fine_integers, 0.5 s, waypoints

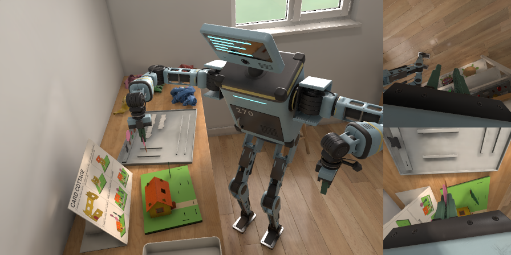R 486 -416 178, 14 14 -98, -70 71 0, 2. L 331 417 152, 0 0 -100, 100 0 0, 30. Base. Camera 1228 554 1036, -62 -54 -57, -60 79 -10
48637,-41603,17831,-11203,27320,1127,158,33145,41728,15221,-22207,-22184,-58,2988,0,0,0

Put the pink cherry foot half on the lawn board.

59096,-30117,14297,-11964,26908,1177,0,33114,41745,15190,-22206,-22185,-38,2988,4,-3,-2
